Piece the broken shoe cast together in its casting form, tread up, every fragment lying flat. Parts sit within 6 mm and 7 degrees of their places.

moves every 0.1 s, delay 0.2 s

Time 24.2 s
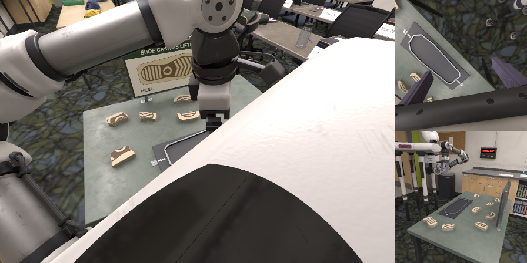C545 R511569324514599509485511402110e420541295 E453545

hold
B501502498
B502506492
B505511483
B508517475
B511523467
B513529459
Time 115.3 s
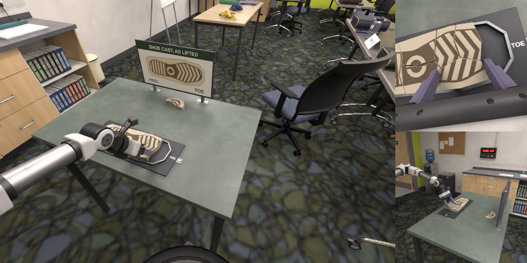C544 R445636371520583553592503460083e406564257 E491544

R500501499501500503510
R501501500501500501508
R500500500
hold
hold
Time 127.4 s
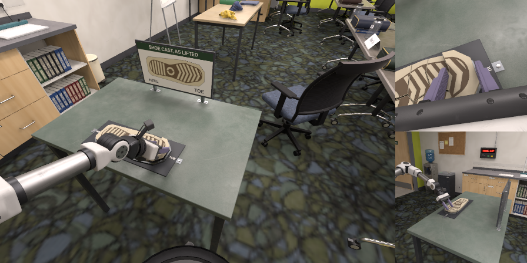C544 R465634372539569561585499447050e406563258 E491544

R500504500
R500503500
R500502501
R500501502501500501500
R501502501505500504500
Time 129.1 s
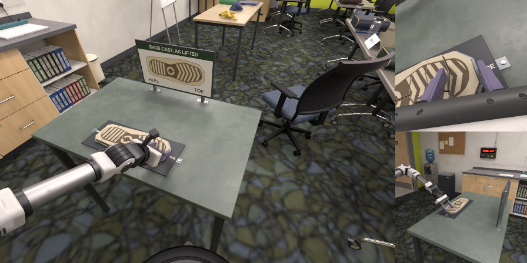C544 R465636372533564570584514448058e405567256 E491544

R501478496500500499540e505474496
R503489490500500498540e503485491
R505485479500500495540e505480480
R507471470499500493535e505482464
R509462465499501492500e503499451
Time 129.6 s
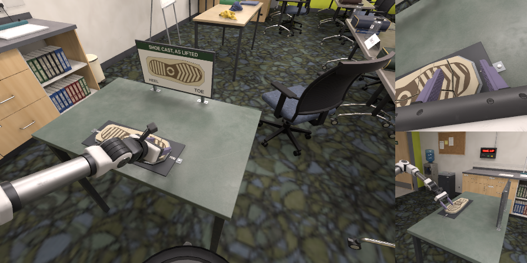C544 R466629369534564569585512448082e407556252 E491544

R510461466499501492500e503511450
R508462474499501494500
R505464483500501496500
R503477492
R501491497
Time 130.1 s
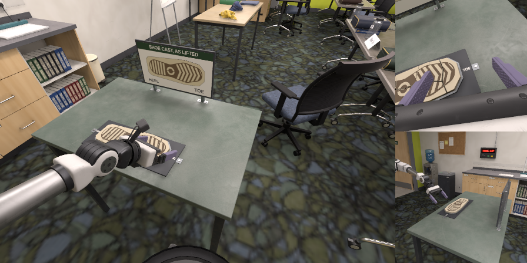C544 R470611354541561568585501448110e409556232 E491544

hold
hold
hold
hold
hold
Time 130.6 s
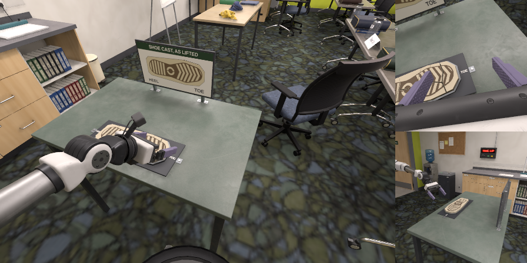C544 R470607352542560568585500447110e410557230 E491544

hold
hold
hold
hold
hold
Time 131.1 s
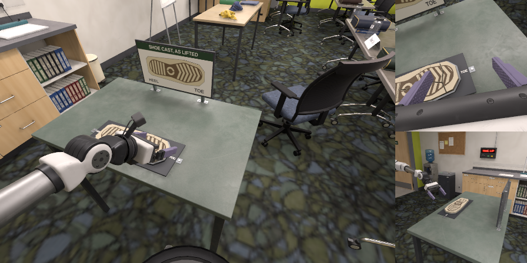C544 R470607352542560568585500447110e410557230 E491544

hold
hold
hold
hold
hold
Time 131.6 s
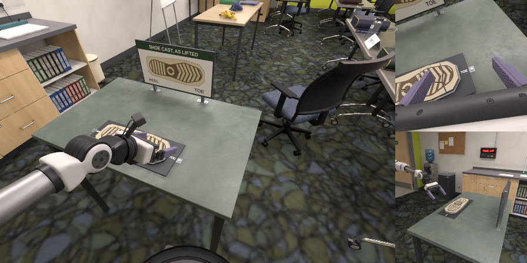C544 R470607352542560568585500447110e410557230 E491544

done
